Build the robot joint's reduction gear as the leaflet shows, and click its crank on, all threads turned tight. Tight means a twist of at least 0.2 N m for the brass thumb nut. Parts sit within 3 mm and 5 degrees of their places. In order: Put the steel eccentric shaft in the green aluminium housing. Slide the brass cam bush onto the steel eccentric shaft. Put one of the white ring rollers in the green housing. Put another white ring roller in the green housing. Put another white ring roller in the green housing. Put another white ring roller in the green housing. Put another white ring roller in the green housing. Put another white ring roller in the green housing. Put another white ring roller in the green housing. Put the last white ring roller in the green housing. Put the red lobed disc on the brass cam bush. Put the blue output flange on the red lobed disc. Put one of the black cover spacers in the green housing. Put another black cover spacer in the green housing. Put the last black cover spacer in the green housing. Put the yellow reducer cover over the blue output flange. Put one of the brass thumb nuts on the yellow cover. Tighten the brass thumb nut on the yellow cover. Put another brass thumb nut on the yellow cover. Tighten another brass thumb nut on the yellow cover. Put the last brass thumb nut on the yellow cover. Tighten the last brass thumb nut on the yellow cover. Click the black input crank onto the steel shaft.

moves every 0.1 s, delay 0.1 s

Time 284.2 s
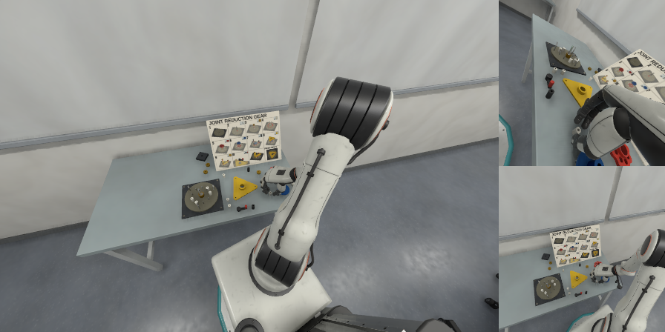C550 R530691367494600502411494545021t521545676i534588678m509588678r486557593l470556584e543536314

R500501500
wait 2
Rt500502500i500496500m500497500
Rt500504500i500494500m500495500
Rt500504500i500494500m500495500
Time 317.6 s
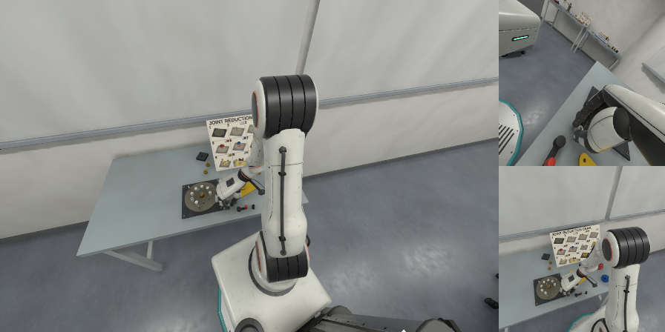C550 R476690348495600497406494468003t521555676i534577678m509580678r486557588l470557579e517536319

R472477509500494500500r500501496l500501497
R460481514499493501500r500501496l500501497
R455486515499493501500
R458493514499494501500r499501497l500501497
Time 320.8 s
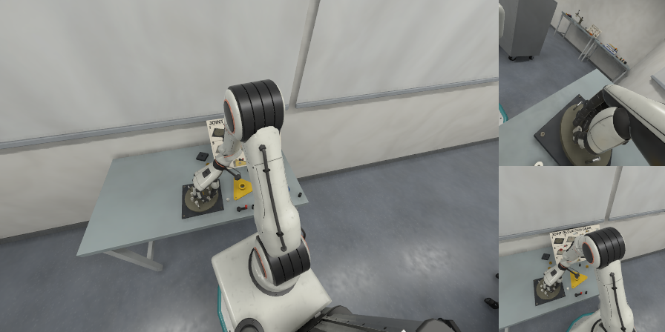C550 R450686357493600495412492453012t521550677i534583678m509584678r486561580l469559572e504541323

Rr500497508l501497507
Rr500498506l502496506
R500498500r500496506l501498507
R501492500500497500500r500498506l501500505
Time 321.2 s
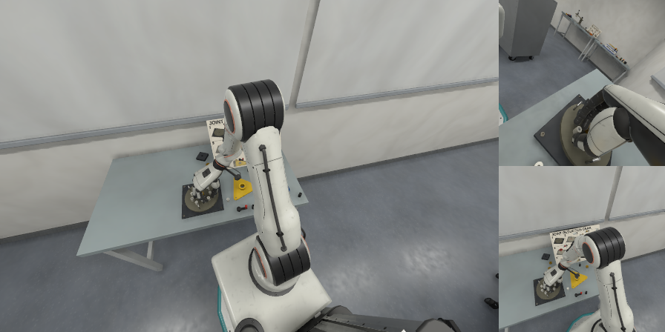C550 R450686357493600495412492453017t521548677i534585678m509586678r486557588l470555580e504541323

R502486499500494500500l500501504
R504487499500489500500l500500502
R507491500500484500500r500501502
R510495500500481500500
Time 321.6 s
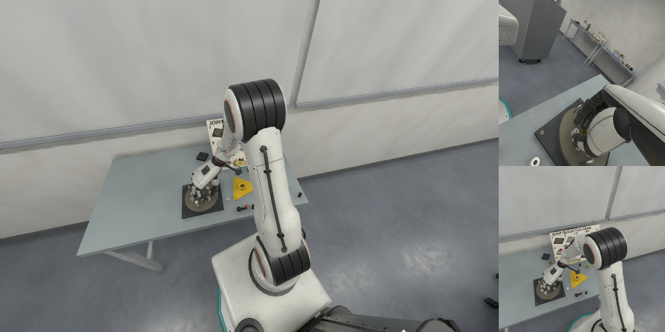C550 R451681357494600495421492439017t521547677i534585678m509586678r486556593l469556584e504540323

R511496500500481500500l501500501
R512497500500482499500
R513497500500482499500
R514497500500481499500
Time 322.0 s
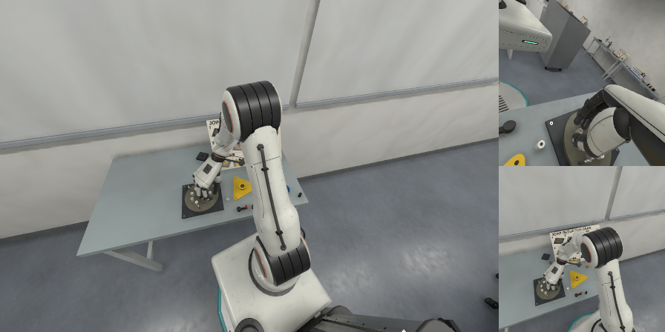C550 R456680357495600494438492422017t521547677i534585678m509586678r486557594l470556585e503542325

R514497499500481499500
R514498499500482499500
R514498500500482499500
R514499500500482499500
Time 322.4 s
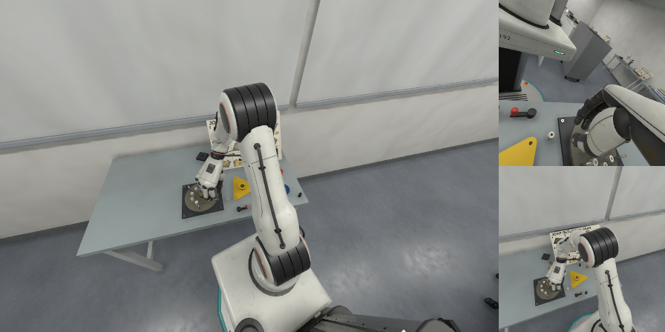C550 R462679357497600493463493408017t521547677i534585678m509586678r486557594l470556585e501544327

R514500499500482499500
R514501499500482499500
R513501499500482500500
R512502499500481500500
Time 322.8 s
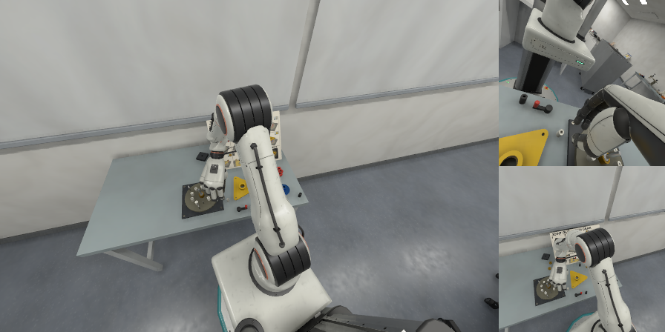C550 R468679357499600493493493401017t521547677i534585678m509586678r486557594l470556585e499546328

R511504499501481499500
R508508499501482499500
R506509499500484499500
R504506500500490499500
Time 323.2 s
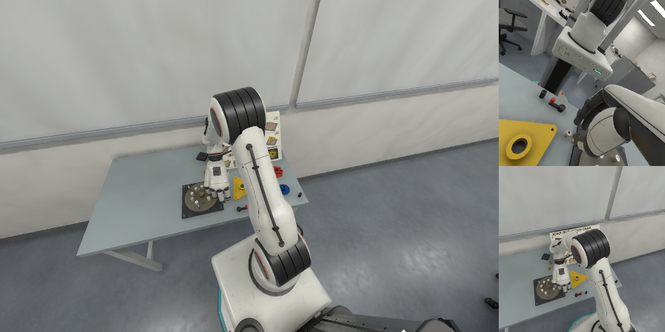C550 R472682357501600493517493402017t521547677i534585678m509586678r486557594l470556585e496547328

hold
hold
R500499499500500500500
R501500499t500498500i500502500m500502500
R502506499
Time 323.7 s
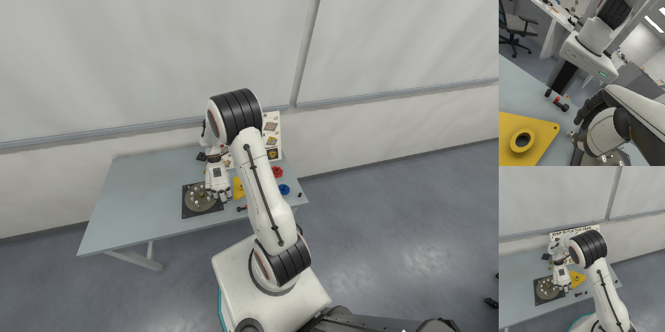C550 R472683357502600493523493403017t521547677i534585678m509586678r486557594l470556585e494548329

R504513499501500500500
R504514499
R504512499
R502510499
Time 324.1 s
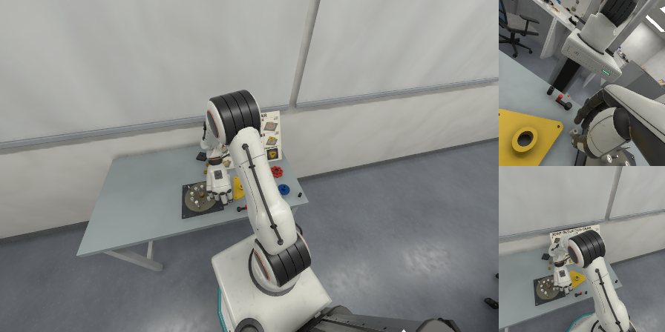C550 R473687357502600494523493403021t521546677i534587678m509588678r486557594l470556585e494550330

R501508499
hold
R501500499
hold
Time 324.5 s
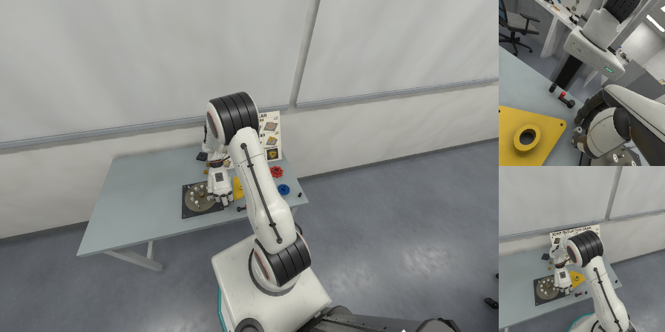C550 R474691357502600494523493403021t521546677i534587678m509588678r486557594l470556585e493551332

hold
R501499500500500501500t500504500i500496500m500497500
Rt500506500i500494500m500495500
Ri500493500m500495500
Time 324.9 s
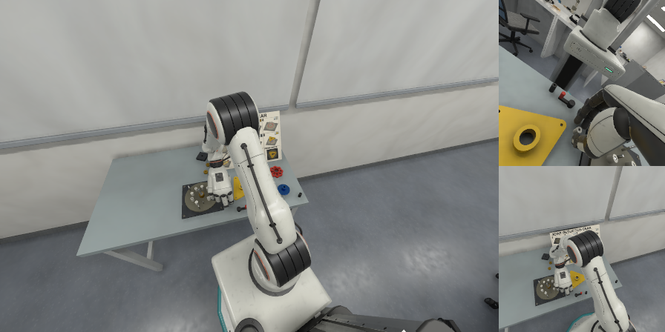C550 R474691357501600494523494403017t521548677i534585679m509586678r486557594l470556585e493551332

Rt500505500i500493499m500495500
Rt500505500i500493499m500495500
Rt500505500i500494500m500495500
Rt500502499i500499499m500499499
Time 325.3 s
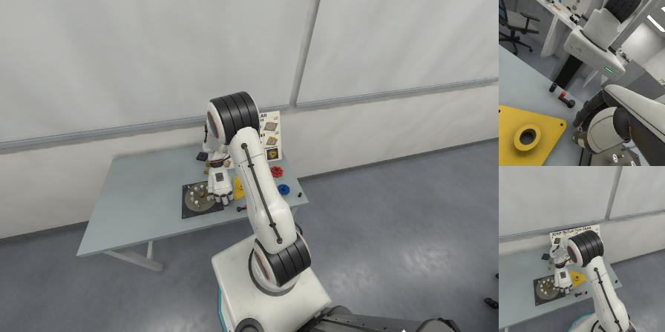C550 R474691357501600494523494403005t521552677i534578678m509580678r486557594l470556585e493551332

Rt501506497i499498498m500498498r500500498l500500498
Rt501510497i498497498m499497498r500500496l500500496
Rt501511497i498496499m499496498r500500496l501500496
R500498499500499500500r500500496l501501496
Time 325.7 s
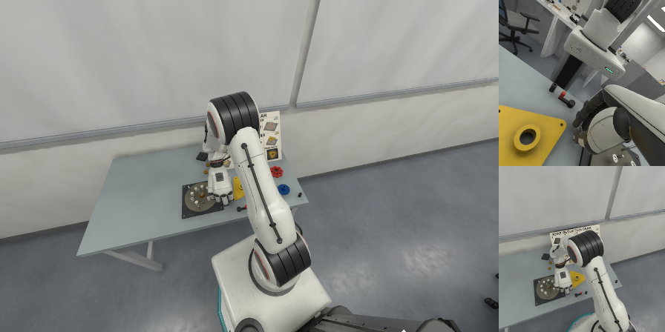C550 R474691357501600494523494403004t521554676i534578678m509580678r486557592l470556583e493551332

R498492499500497500500t501508497i499494498m500495498r500500496l501501496
R495485498500494500500r499500496
R486480496500490500500r499501496l500501497
R476478495500486500500i499495498r500501496l500501497
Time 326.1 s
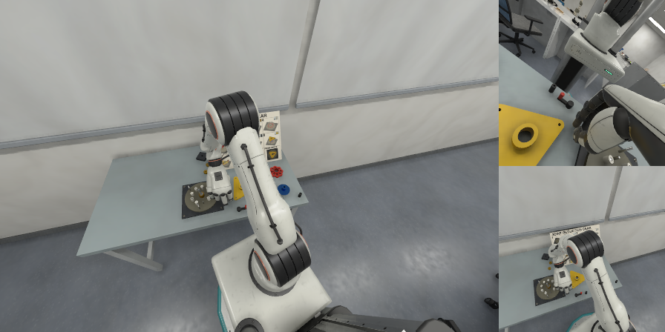C550 R472687356502600494529494405003t521554676i534577678m509579678r486557586l470557577e492549328

R469477494500484499500
R466478493500484499500r500501497l500501497
R465481492499484500500
R465485492499484500500r499502498l500501498
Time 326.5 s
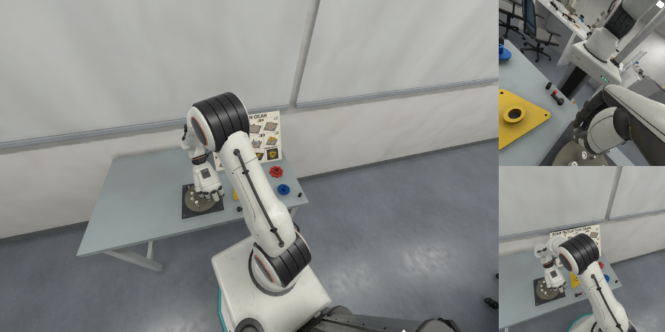C550 R458677354504600495551494414003t521554676i534577678m509579678r486558581l469558574e485548322

R466493493499484500500
R470501493499485500500
R480512495500487500500r500502499
R488519497500490500500
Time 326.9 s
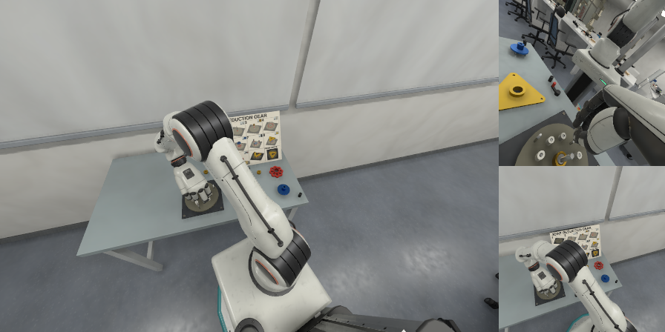C550 R446675352505600494568492427003t521554676i534577678m509579678r486559580l469559572e478551320

R495514498500494500500
R499504499500498501500
hold
hold
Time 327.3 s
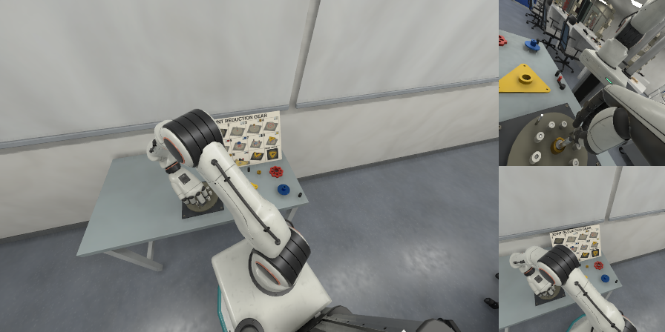C550 R442680351506600494575492434003t521554676i534577678m509579678r486561580l469559572e473555320

R503500500501500501500
R503501501
R503501501
R502501500
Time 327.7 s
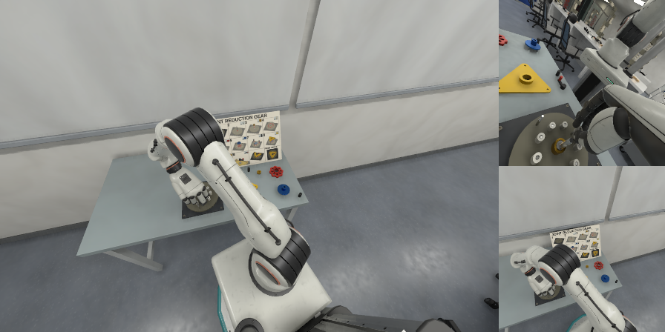C550 R443681351505600495575493434003t521554676i534577678m509579678r486561580l469559572e473554320

R501503499
R501505499
R501504499
hold
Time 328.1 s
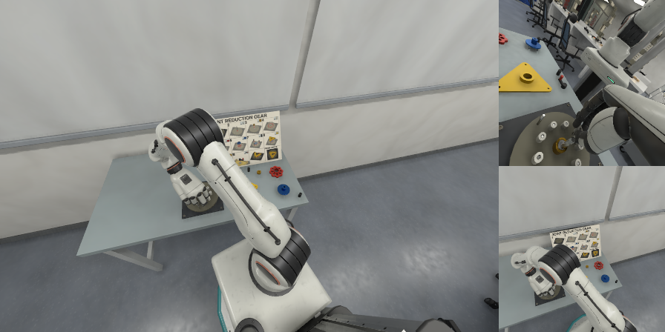C550 R443683351505600495575493434003t521554676i534577678m509579678r486561580l469559572e473555320

hold
hold
R501506500
R501512500
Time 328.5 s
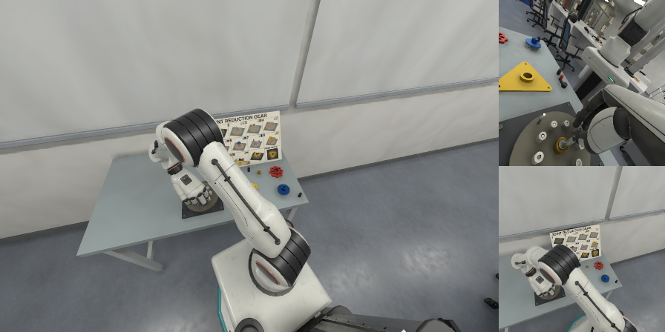C550 R443683351505600495575493434003t521554676i534577678m509579678r486561580l469559572e473555320

R501510500
hold
hold
hold
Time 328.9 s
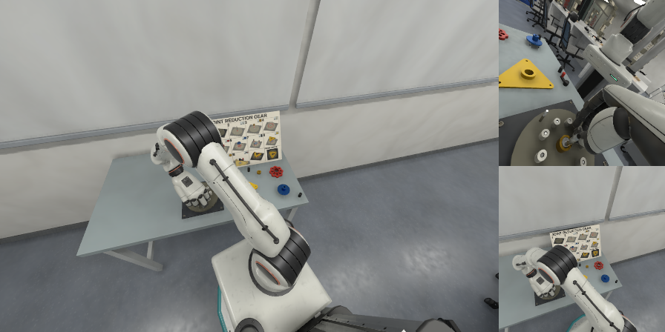C550 R443686351505600495575493434003t521554676i534577678m509579678r486561580l469559572e472557321

hold
Rt500504499i499497499m500498499
Rt500499500i500499500m500499500
Ri500501500m500501500
Rt500499500i500502500m500502500
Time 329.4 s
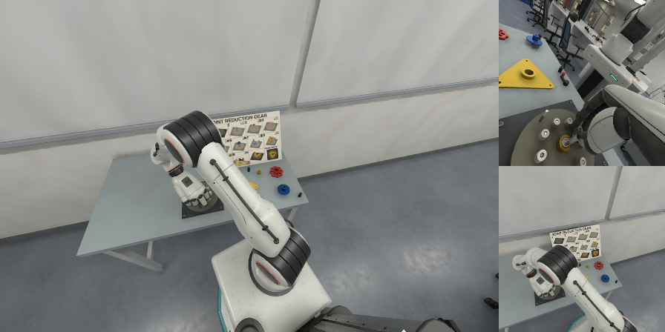C550 R443686351505600495575493434006t521552676i534578678m509580678r486561580l469559572e472557321

Rt500498500i500502500m500502500
Rt500497500i500503500m500503500
Rt500497500m500503500
Rm500502500
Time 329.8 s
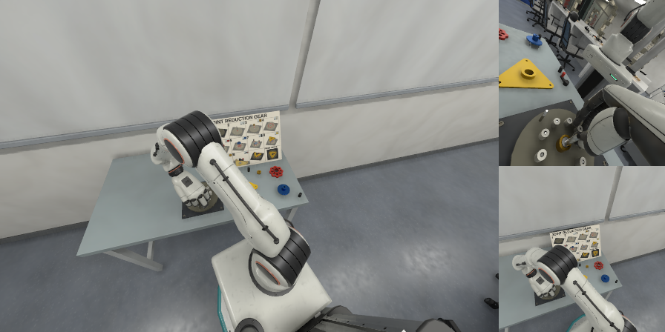C550 R443686351505600495575493434011t521550676i534581678m509583678r486561580l469559572e472557321

hold
Rm500499500
R502494499
R502486499
R501479499i500501500r500500501l500500501
R501475500i500502500m500501500r501496504l499499502
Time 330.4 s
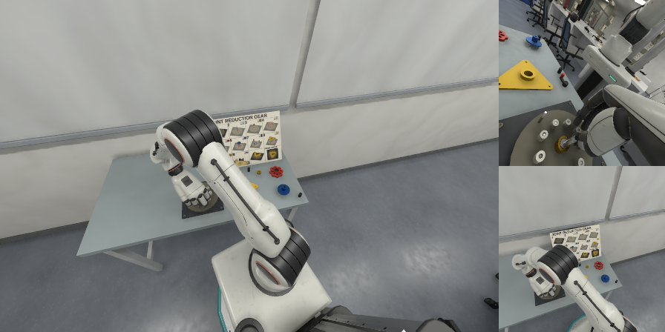C550 R443683351505600495575493434012t521549676i534582678m509584678r486561580l469559572e473555320

R501472500r500497509l500497507
R501469500r499499506l501498505
R501473500r499499504l502497505
R501487500r500500503l502498504
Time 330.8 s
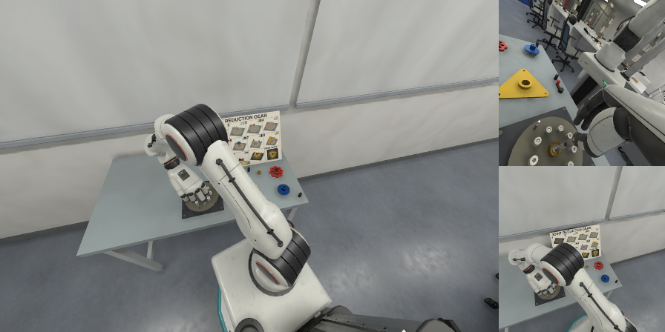C550 R443670351505600496575494434014t521549676i534584678m509585678r486558587l469556578e477549316

Rr500500503
Rr500500503l501500503
Rr500500503
R502499499r500500503l500501502
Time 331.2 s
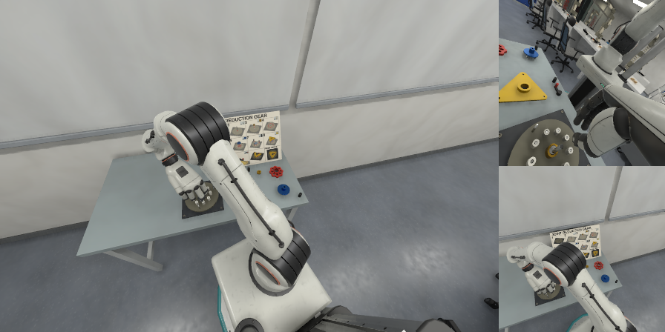C550 R443669351505600495575493434014t521549676i534584678m509585678r486557592l470554583e477550317

Rt501499500i500501500
Rt500492502i499510502m500496496
Rt500474504i499531504m499481479
Rt500455502i496546502m499476453
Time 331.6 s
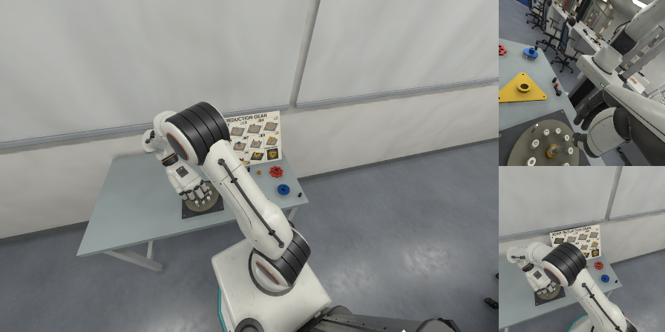C550 R443669351505600495575493434017t521547677i534587679m509583677r486557594l470555584e477549317

Rt501450498i492547497m499486444
Rt501463495i493532494m501499457
Rt500481496i492515496m502501479
Ri495505498m501500491
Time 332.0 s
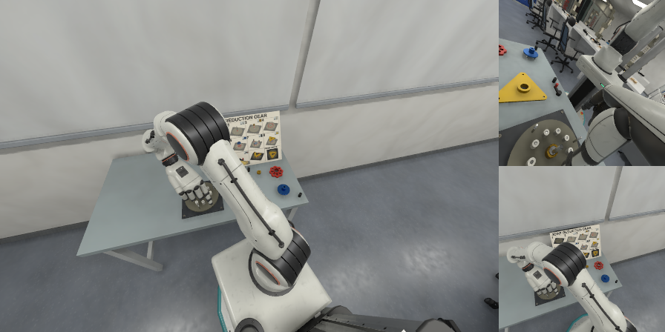C550 R443669351505600495575493434090t522491677i526643678m508562614r486557594l470555584e477549317

Ri497505498
hold
R503500500500502500500t500503501i499496501
R512503505500507500500t500508501i500490501
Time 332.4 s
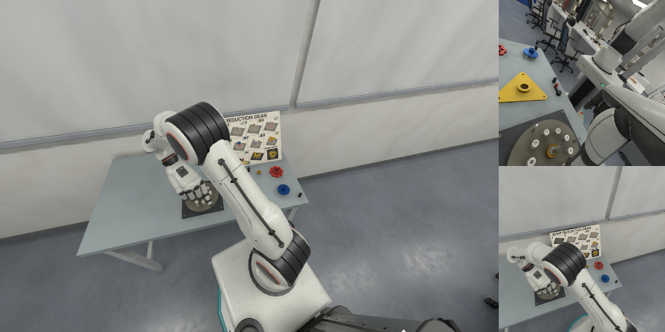C550 R443669351505600495575493434097t521485675i522645677m509562605r486557594l470555584e477549317

R522507511501513501500t500511501i500489500
R534508518501515501500t500512500i500491499
R542506522501515501500t500511500i500491499
R546505523500515501500t500512500i500488500
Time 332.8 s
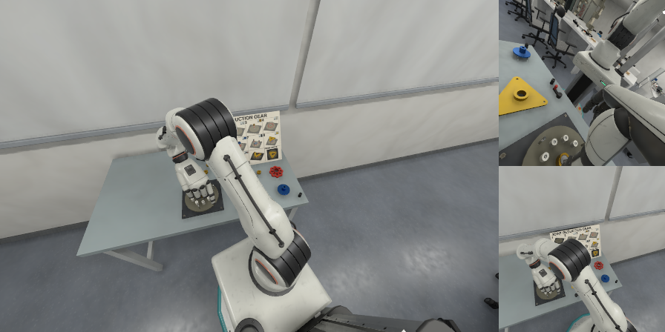C550 R453672357504600495561494421076t521499677i521631678m509562605r486557594l470555584e485548322

R548505524500514501500t500512500i500487500
R547505524501513500500t500511500i500487498
R548505524501512499500t500511500i500488490
R547505524501512500500t500509497i501488482
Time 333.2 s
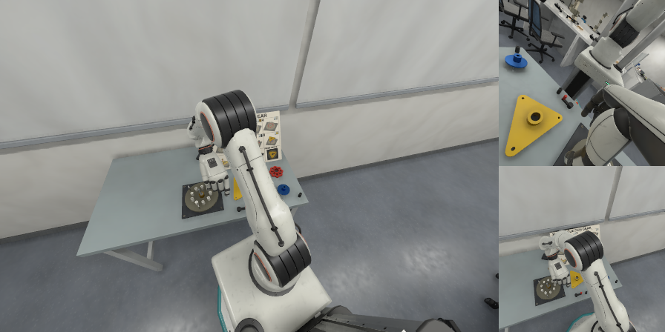C550 R471674367502600495545495411055t521512677i521616677m509562605r486557594l470555584e493548327

R547505524502512500500t500509492i502490482
R547504524502512499500t501510484i501496491
R547504524501511499500i501498497
R547505524501511499500t500504490
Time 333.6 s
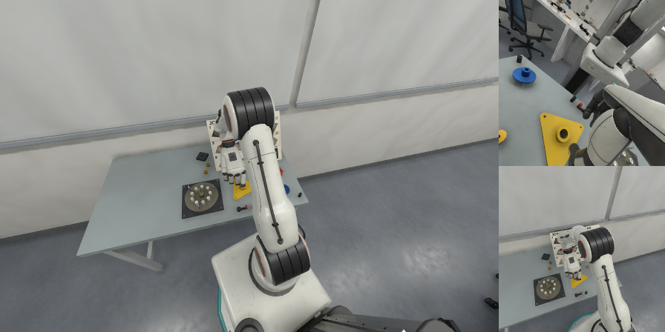C550 R491677378500600496528496404034t522526668i523601657m509562605r486557594l470555584e503549334

R546506523502512499500t500503496i500500499
R546506524502512499500t500503499i500497499m500500499r500500498l500500499
R546506524502512500500t501501497i499500500m500500501r499500500l500500501
R547507524502513499500t500501500i500499500m500501500r499500500l500500501
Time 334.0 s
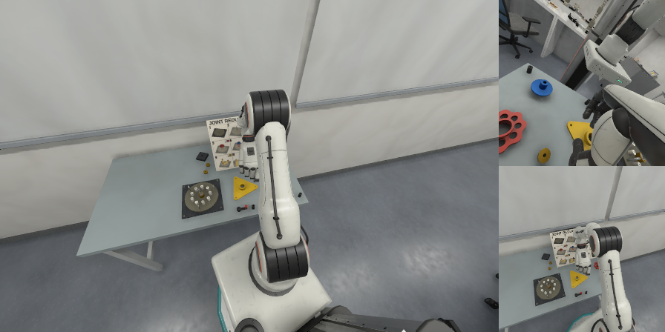C550 R510680388500600496510496401028t522531658i523600656m509562605r486557593l470555584e514554342

R546507523502513499500t501501497i500501500m500500501r500500501
R545509523502514499500
R541510522502514499500
R533512518502515499500
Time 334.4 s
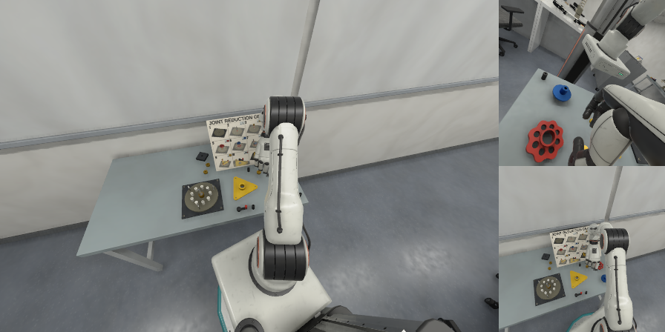C550 R532684400499600497486497401027t524533655i523600656m509562606r486557594l469555585e529564350

R523513513502514499500
R511508506501508499500
hold
hold
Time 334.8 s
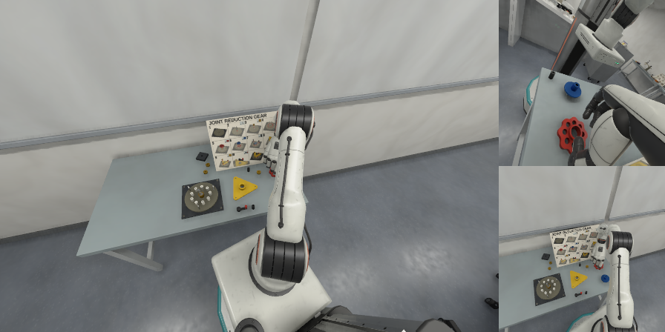C550 R541688405499600498470498404027t524533655i524600656m509562606r486557594l470555585e534569353

hold
hold
hold
R499499498
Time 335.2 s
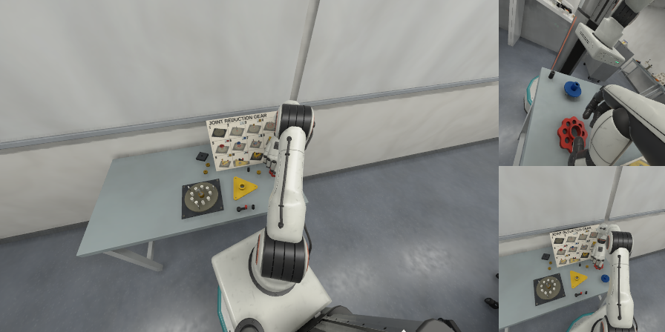C550 R541688405500600499471498404027t524533655i524600656m509562606r486557594l470555585e533569353

hold
R499498499
hold
hold
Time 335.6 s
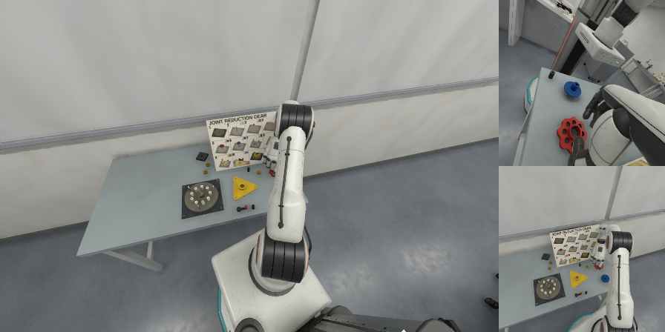C550 R540688405500600499471499404027t524533655i524600656m509562606r486557594l470555585e533569352

R500501499
R500506499
R500512498501500500500
R500514498
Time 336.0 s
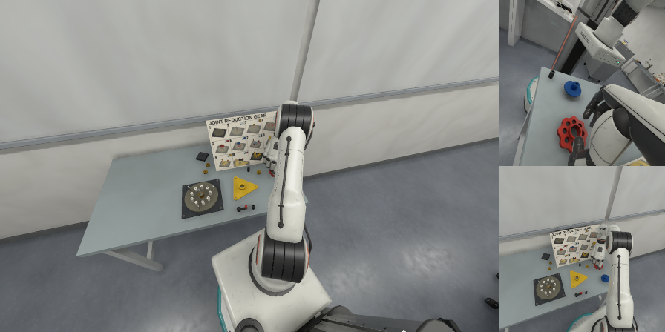C550 R540690405500600499471499404027t524533655i524600656m509562606r486557594l470555585e533570353

R500512498
R500509499
R500507499
R500505499
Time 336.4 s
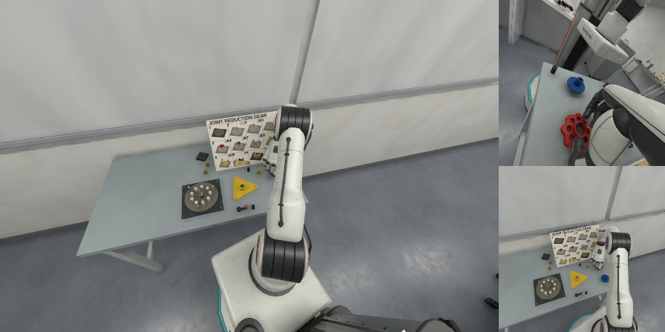C550 R540696405500600499471499404027t524533655i524600656m509562606r486557594l470555585e534572355

hold
hold
R500500499
R500499499i500501502
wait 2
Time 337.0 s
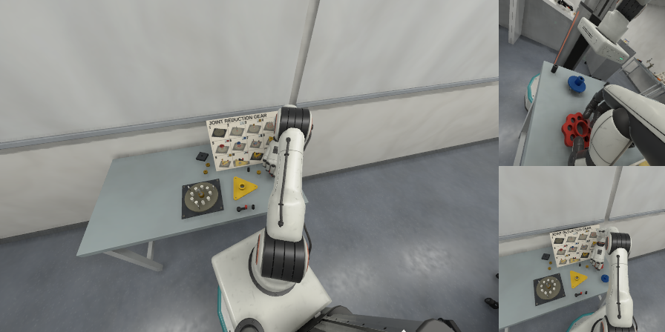C550 R540696405500600499471499404027t524533654i524600656m509562606r486557594l470555585e534572355

Ri499501501
hold
Rt500504500i500498501
Rt501507500i501495500
hold
Rt500499500i501495500
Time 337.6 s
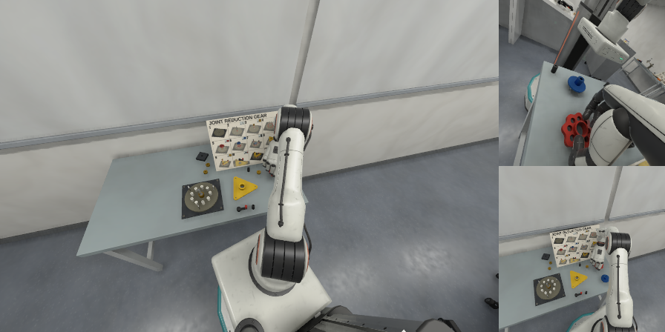C550 R540696405500600499471499404019t524538655i524596656m509562606r486557594l470555585e534572355

Ri500495500
hold
Ri500496501
Ri501496501
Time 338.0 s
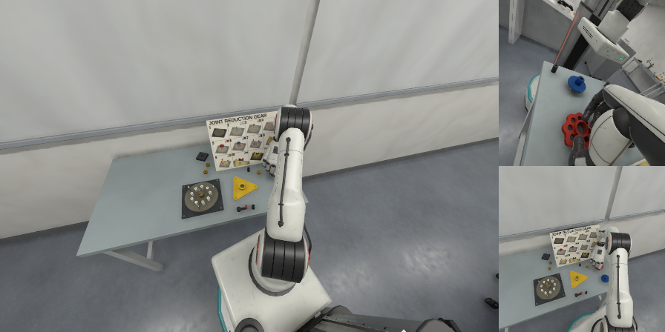C550 R540696405500600499471499404020t524535655i524591656m509561606r486557594l470555585e534572355

Ri500499500
Rt500507499i500498499m500500499r500500499l501500499
Rt501511497i501495497m500500495r500500496l501500496
Rt501514496i501491496
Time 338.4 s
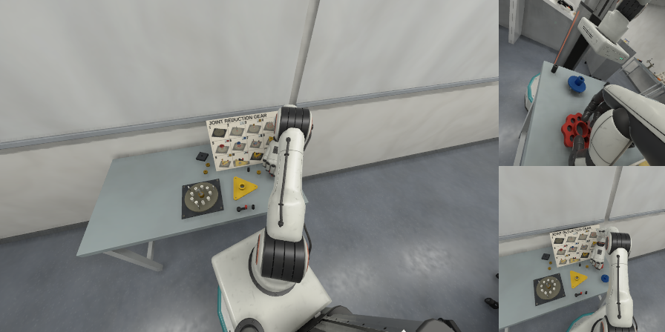C550 R540696405500600499471499404017t524537655i525590656m509561604r486557592l470555583e534572355

Rm500500495r500500496l501501496
Rt501508498i501493498m500500495r500500496l501501496
R499498499t501505499i501496499r500500496
R496490498500503500500m500500496r500501496l500501497
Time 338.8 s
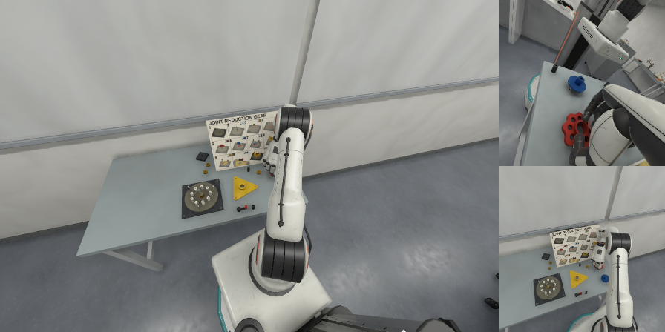C550 R540696405500600499471499404016t524538655i525590656m509562597r486557587l470556578e534572354

R491481495500507500500m500500496r500501496l500501497
R479474490501510500500i501494498m500500496r500501496l500501497
R467473485500512500500m500501496r500501496l500501497
R458473482500513500500t500507497i501493497m500501497
